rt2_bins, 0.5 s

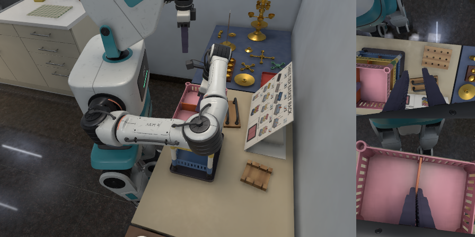R 346 -19 309, -23 7 -97, 27 96 0, 3. L 292 220 440, 0 -1 -100, 3 100 -1, 30. Base. Camera 316 -692 969, -6 68 -73, 100 3 -5

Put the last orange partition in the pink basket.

0 130 124 164 129 126 129 208 161 130 82 119 129 65 189 128 128 128
